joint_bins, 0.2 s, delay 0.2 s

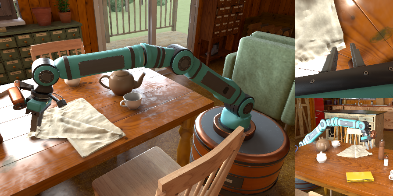R joints -7 49 42 -1 69 26, 1160 127 822, 35 3 -94, 31 94 14, 30. Camera 979 909 1331, -29 -82 -49, -94 33 0

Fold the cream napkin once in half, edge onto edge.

128 128 128 127 128 128 70
